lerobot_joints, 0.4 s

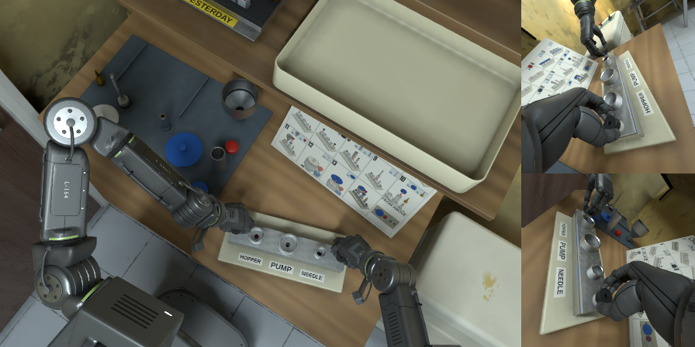R joints 113 60 -123 104 125 -47 -46, 494 -212 93, 0 -1 -100, 30 95 -1, 18, tips 13 25 104, 21 55 106, 5 56 105, -8 35 48, -18 34 43. L joints 124 35 -128 136 60 -38 68, 388 39 94, -1 2 -100, -67 74 2, 18, tips 13 -24 104, 19 -55 106, 5 -55 105, -8 -36 47, -18 -35 43. Torso joints 724. Base. Camera 182 -125 1251, 29 17 -94, 60 -80 5
{"right_j1.pos": 113.4, "right_j2.pos": 59.9, "right_j3.pos": -122.6, "right_j4.pos": 103.6, "right_j5.pos": 124.9, "right_j6.pos": -47.1, "right_j7.pos": -46.2, "right_grip.pos": 23, "right_thumb_x.pos": 12.9, "right_thumb_y.pos": 24.8, "right_thumb_z.pos": 103.7, "right_index_x.pos": 21.1, "right_index_y.pos": 55.2, "right_index_z.pos": 105.5, "right_middle_x.pos": 5.2, "right_middle_y.pos": 56.2, "right_middle_z.pos": 105.2, "right_ring_x.pos": -7.8, "right_ring_y.pos": 34.5, "right_ring_z.pos": 48.2, "right_little_x.pos": -17.8, "right_little_y.pos": 34.0, "right_little_z.pos": 43.4, "left_j1.pos": 124.2, "left_j2.pos": 35.4, "left_j3.pos": -128.2, "left_j4.pos": 136.0, "left_j5.pos": 59.8, "left_j6.pos": -37.6, "left_j7.pos": 67.6, "left_grip.pos": 22, "left_thumb_x.pos": 12.9, "left_thumb_y.pos": -24.3, "left_thumb_z.pos": 104.2, "left_index_x.pos": 19.5, "left_index_y.pos": -54.5, "left_index_z.pos": 105.5, "left_middle_x.pos": 5.2, "left_middle_y.pos": -55.4, "left_middle_z.pos": 105.0, "left_ring_x.pos": -8.1, "left_ring_y.pos": -35.7, "left_ring_z.pos": 47.5, "left_little_x.pos": -18.5, "left_little_y.pos": -35.5, "left_little_z.pos": 42.7, "t1.pos": 724.1, "forward.pos": 0.0, "left.pos": 0.0, "turn_left.pos": 0.0}

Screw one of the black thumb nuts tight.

{"right_j1.pos": 117.9, "right_j2.pos": 63.9, "right_j3.pos": -125.8, "right_j4.pos": 118.8, "right_j5.pos": 81.1, "right_j6.pos": -40.1, "right_j7.pos": 23.6, "right_grip.pos": 4, "right_thumb_x.pos": 14.9, "right_thumb_y.pos": 43.0, "right_thumb_z.pos": 97.0, "right_index_x.pos": 18.5, "right_index_y.pos": 43.6, "right_index_z.pos": 102.0, "right_middle_x.pos": 4.6, "right_middle_y.pos": 44.6, "right_middle_z.pos": 100.8, "right_ring_x.pos": -8.8, "right_ring_y.pos": 35.4, "right_ring_z.pos": 47.4, "right_little_x.pos": -17.6, "right_little_y.pos": 34.0, "right_little_z.pos": 43.3, "left_j1.pos": 115.5, "left_j2.pos": 41.1, "left_j3.pos": -121.5, "left_j4.pos": 124.4, "left_j5.pos": 108.2, "left_j6.pos": -32.1, "left_j7.pos": -15.5, "left_grip.pos": 4, "left_thumb_x.pos": 13.7, "left_thumb_y.pos": -44.4, "left_thumb_z.pos": 97.2, "left_index_x.pos": 18.1, "left_index_y.pos": -44.0, "left_index_z.pos": 102.2, "left_middle_x.pos": 5.1, "left_middle_y.pos": -43.6, "left_middle_z.pos": 100.1, "left_ring_x.pos": -8.2, "left_ring_y.pos": -35.0, "left_ring_z.pos": 48.1, "left_little_x.pos": -18.3, "left_little_y.pos": -35.6, "left_little_z.pos": 42.8, "t1.pos": 724.0, "forward.pos": -0.1, "left.pos": 0.0, "turn_left.pos": 0.0}
